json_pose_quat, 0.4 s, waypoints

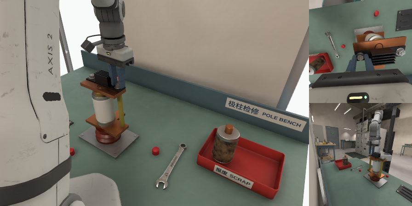R 232 480 261, 0 0 -100, -59 81 -1, 24. Base. Camera 162 -135 594, 25 79 -56, 95 -30 0
{"arm": {"position": [0.232, 0.480, 0.261], "rotation": [0.002, -0.311, 0.950, -0.003], "gripper": 0.024}, "base": [0.000, 0.000, 0.000]}

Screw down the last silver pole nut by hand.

{"arm": {"rotation": [0.002, -0.315, 0.949, -0.003], "gripper": 0.001}}
